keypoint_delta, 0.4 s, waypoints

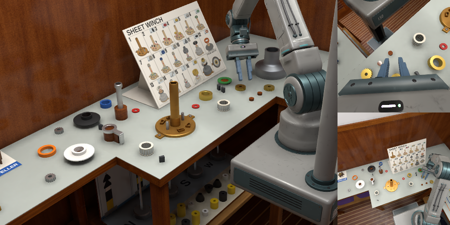R 246 736 1559, 7 77 -63, -99 -1 -12, 24. Base. Camera 806, -2 49 87, 100 4 0

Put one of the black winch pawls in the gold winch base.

R409497505560500540565500501 B500500500
